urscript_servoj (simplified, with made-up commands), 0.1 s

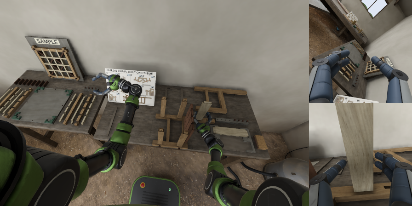R joints 21 7 50 107 -66 -37, 632 -272 933, 100 1 1, 1 -100 0, 68, tips 0 -43 145, 12 42 147, -12 42 147. L joints -4 15 87 -106 -73 -146, 566 418 1212, -18 97 -16, 69 24 68, 51, tips 0 35 145, 12 -34 146, -12 -34 146. Torso joints 775. Base. Head 8 55. Camera 106 10 1770, 56 8 -82, 14 -99 0
right: servoj([0.3587, 0.1216, 0.8744, 1.8715, -1.1558, -0.6448])
right: rq_move(118)
right: set_thumb([0.000, -0.043, 0.145])
right: set_index([0.012, 0.042, 0.147])
right: set_middle([-0.012, 0.042, 0.147])
left: servoj([-0.0759, 0.2648, 1.5171, -1.8493, -1.2728, -2.5480])
left: rq_move(151)
left: set_thumb([0.000, 0.035, 0.145])
left: set_index([0.012, -0.034, 0.146])
left: set_middle([-0.012, -0.034, 0.146])
set_torso([0.775])
set_base([0.000, 0.000, 0.0000])
set_head([0.1390, 0.9614])

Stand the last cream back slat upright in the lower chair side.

right: servoj([0.3780, 0.0211, 1.0174, 1.8515, -1.1342, -0.5592])
right: set_thumb([0.000, -0.042, 0.145])
right: set_index([0.012, 0.041, 0.147])
left: servoj([-0.0758, 0.2632, 1.5202, -1.8490, -1.2725, -2.5488])
left: rq_move(150)
left: set_thumb([0.000, 0.035, 0.146])
left: set_index([0.012, -0.034, 0.147])
set_base([0.000, 0.000, 0.0001])
